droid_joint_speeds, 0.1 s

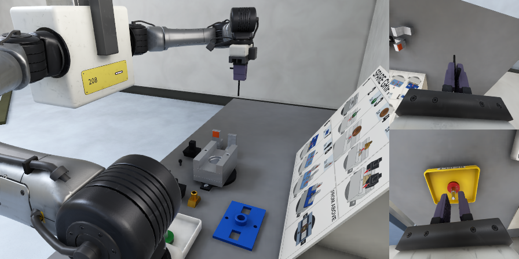R joints 82 60 -84 64 87 -87 6, 579 -551 71, 0 0 -100, 4 100 0, 20. L joints 88 46 -76 114 94 -102 68, 470 200 186, 0 0 -100, 0 100 0, 5. Torso joints 281. Base. Camera 701 -684 390, -38 83 -40, 91 40 -2

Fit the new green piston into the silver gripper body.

[0.25, 0.17, -0.13, 0.64, 0.10, -0.16, 0.48, 0.79, 0.04, -0.01, 0.02, -0.01, 0.04, -0.03, 0.00, 1.00, -0.022, 0.000, 0.000, 0.00]
